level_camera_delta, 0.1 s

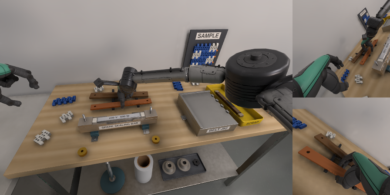R -105 430 486, -9 100 -3, -20 1 98, 26, tips 15 26 124, 24 67 125, 6 67 125, -10 40 62, -21 39 56. L -360 253 322, 11 94 33, -30 35 -89, 50, tips 15 -14 124, 24 -79 125, 6 -80 126, -10 -40 66, -21 -39 59. Base. Head -12 31. Camera 1301, 2 63 78, 100 -3 0

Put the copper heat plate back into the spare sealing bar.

R500494500500500500485t504536485i498482494m499481492r500500497l501500498 L500500500500500500499t500500500i500500500m500500500r500500500l500500500 B500500500
